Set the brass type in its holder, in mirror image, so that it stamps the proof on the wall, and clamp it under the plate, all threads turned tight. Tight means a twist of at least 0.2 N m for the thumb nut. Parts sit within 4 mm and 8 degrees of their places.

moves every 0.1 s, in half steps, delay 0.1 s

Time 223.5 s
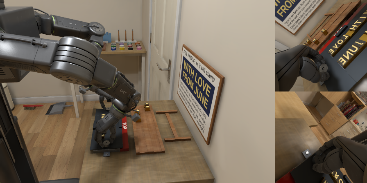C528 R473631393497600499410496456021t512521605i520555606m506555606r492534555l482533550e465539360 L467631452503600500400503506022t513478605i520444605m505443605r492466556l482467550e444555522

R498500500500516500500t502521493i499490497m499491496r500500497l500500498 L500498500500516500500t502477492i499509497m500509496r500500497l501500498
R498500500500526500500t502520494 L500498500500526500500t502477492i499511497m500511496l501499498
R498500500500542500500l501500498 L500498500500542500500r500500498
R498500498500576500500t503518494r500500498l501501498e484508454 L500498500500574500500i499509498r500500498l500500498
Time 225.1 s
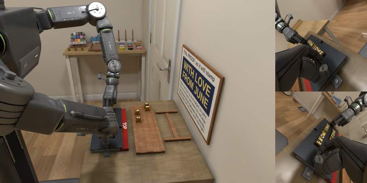C528 R473632393500600501499499600018t511524604i521555605m505554605r492535548l482535543e442543322 L467631452500600495520505598018t515477604i520447605m506446605r492465548l482465543e449530516

R494498504506574500500t505523491i497486495m500489495e468510476 L500498500502584500500e510546478
R492500506504574500500e478512484 L500498500502594500500e510558472
R492500504504584500500e436572468 L500498498502612500500e512570458
R494500504502598498500 L502498500502628500500
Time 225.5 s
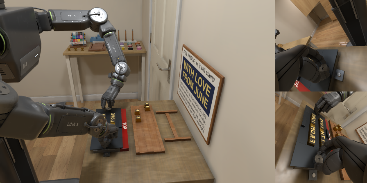C528 R473632393500600502536498593018t512524604i520555605m505554605r492536547l482535543e437543318 L467631453498600496559504581018t515476604i520447605m506445605r492464547l482465543e451537512

R496498500500614496500t509525491i498489497m500490497r499501500 L500496500502638500500t496477491
R500498498500626494500t508525491m499489496 L500496498502644500500
R500498498502634494500 L500496498500648500500e522494374
R500498500502614494500t506523492i498487496m499488495 L500496498500620500500e516480390
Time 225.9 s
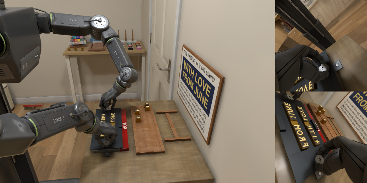C528 R473632393501600500585499552018t509524604i520554605m505555605r491536547l482535543e428556315 L467631453497600499599503512018t513475604i520446605m506444605r492464547l482465543e455544500

R500496500502574494500 L498496498502578500500
L498496498
Rt504523491i498487495
Rt502516495i498491497m501493497r500500499
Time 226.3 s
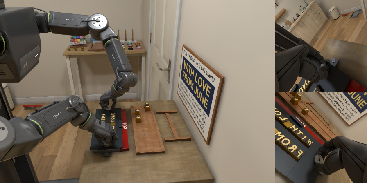C528 R473632393503600501599497514018t510524604i520554605m504554605r491536547l482535543e429565319 L468631453497600501595503470018t512475604i520446605m506443605r492464547l482465543e456541487

hold
Lt500480492
Rt501508498i500496499m500497499 L496496498500498500500t500490497i499504499m500506498
R498496500500498500500t500501500i501500500m499500500r500500501 Lt500501500i500499500m500501500
R498496500500490500500t500499500i500501500m499501500 L496494498500490500500m500499500
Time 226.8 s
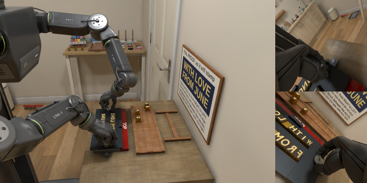C528 R473631393504600501599496513019t509523604i520554605m505554605r491536547l482535542e429565319 L468631453497600502595504468018t512475604i520446605m506443605r492464547l482465543e456541487

R498494500500482500500t500499500i500502500m499501500 L496492498500482500500t499501500i500498500m500498500
R498494500500454500500t500499500i500502500m500502500 L496492500498452500500t500501500i500498500m500498500
R496494502500418500500t500497500i500503500m500503500 L496494502498412500500t500503500i500497500m500497500
R496494502500392500500t501496500i500504500m500505500r500500501l500499501 L496494504500378500500t500505500i499496500r500502502l500500502e482520610
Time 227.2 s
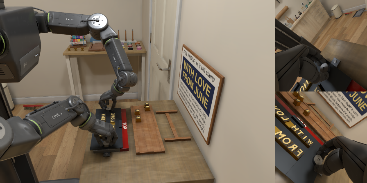C528 R473631393503600501597497523023t509521604i520557605m504556605r491536548l482535543e428563318 L467630452497600501598504478023t512478604i521442605m506441605r492464547l482465543e456541488

R496494502500382500500t502497500i499504500m501504500r500498505l500498504e508432482 L498496504500358500500r500501505l500502504
R498492502502388500500t503498500r500499503l500499503 L498496504498358500500t501503500i500498500l501503504e466514628
R502492502504400498500r500497504l501499505 L498498504498366502500r500500503l501502504
R504492500504410498500r500498503 L498498502498378502500r500500502l500500502
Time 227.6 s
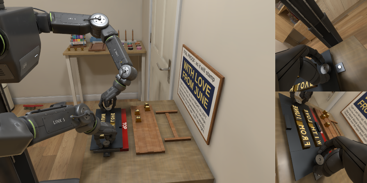C528 R472631393501600501572499569030t511518604i520561605m505560605r491535550l482534545e429553314 L467630452497600500593503537030t512482604i520439605m506439606r492466550l482466545e453542506

R508494496504418498500l501499503e546456522 L498496502498392500500l500500502
R508494496502422498500r500500502e532488520 L498496502498404500500r500500502
R504494500502416498500l500500501e526514522 L496498502498408500500
R498494504504400500500r500501501l500500501 L496498500498406500500r500500502l500500501
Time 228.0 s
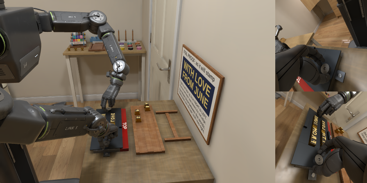C528 R473631392500600502530498595031t512517604i520561605m505561605r491533554l482533549e435546317 L467630453498600498550503586031t513482604i520439605m506438606r492466553l482467549e448540520

R496494506504392500500r500501501 L496498500498410500500
R498494506506402500500 L498498502498424500500
R498494506504416500500e546514544 L498498502498438500500
R498496504502430500500 L498498502500450500500
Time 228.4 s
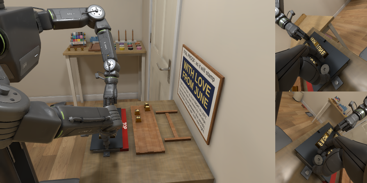C528 R473630392499600502471497596031t512517604i520561605m505561605r492534555l482533550e441550322 L467630452500600497497503600031t513482604i520439605m506438606r492466555l482467550e446533523

R498498502500436500500 L498498500498454498500e506476486
R498498500500424500500e548502554 L498498500500444498500e502490492
R498498502500398500500e564496576 L498500500500420498500e498510506
R498500504500372500500e580472602 L498502502502396500500e490544528
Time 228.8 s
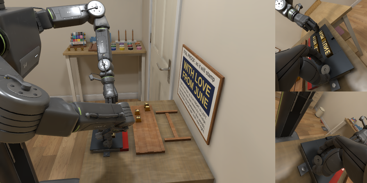C528 R473630393498600503441496581031t512517604i520561605m505561605r492534555l482533550e447551329 L467630452501600495473505596031t513482604i520439605m506438606r492466555l482467550e447529521

R500500504498356500500e588452628 L496504504502376502500e478594540
R502500502498350500500e582442638 L496506508502362502500e466642542
R502500500498348500500e568442636 L494508510502354504500e472656512
R502500498498368500500e546452614 L492508510502370502500t502498501e492622478
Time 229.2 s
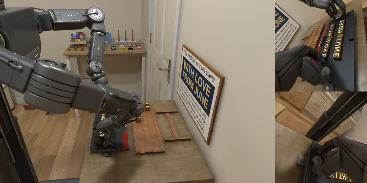C528 R473631393497600502401496514031t512517604i520561605m505561605r492534555l482533550e460546346 L468630451504600496419505559032t511484604i520439605m506438606r492466555l482467550e444540525

R502500496498412500500 L492504506502412500500e504570468
R500500496498454500500 Lt500499500
R498500496 L498500498
hold
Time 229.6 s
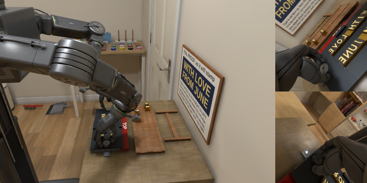C528 R473631393496600499409496459031t512517604i520561605m505561605r492534555l482533550e465540359 L467631453503600500400503507031t513482605i520439605m506438606r492466555l482467550e443555523

hold
hold
hold
hold
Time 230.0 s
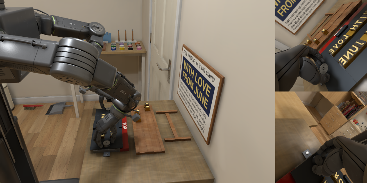C528 R473631393496600499410496456031t512517604i520561605m505561605r492534555l482533550e465540360 L467631453504600500400504504031t513482604i520439605m506438606r492466555l482467550e444555522

L500498498
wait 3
R498500500t500502500i500497500m500498500 Lt500498500i500502500m499503500
R498500500500502498500t500507500i500492500m500492500 L496500500500502500500t500493500i500508500m499509500
R498500500500504498500t500504500i500496500m500497500 L496500500500504500500t500496500i500504500m500504500
R498500500500508500500t501508499i500496499m500497499r500500499l500500499 L496500500500508500500t501493499i499502500m500502499r500500499
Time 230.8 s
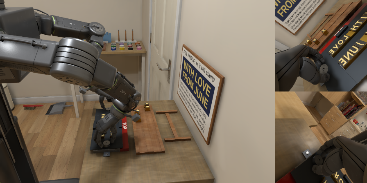C528 R473631393497600499410496456027t512519604i520559606m505559605r492534555l482533550e465540360 L468631452504600500400504505027t513481604i520441605m505441606r492466555l482467550e444555522

R498500500500512500500t502515496i499493498m500494497r500500498l500500498 L498500500500512500500t501486496i499503498m500504497r500500497l500500498
R498500500500516500500t502523491i499489496m499489495l501500498 L500500500500516500500t502478492i498508497m499509495l501500498
R498498500500526500500t502523492r500500498l501501498 L500498500500526500500t502478492
R498498498500542500500i498488496m499489496r500500498l501501498 L500498500500542500500t502477491i499510497m500511496r500500498l501499498
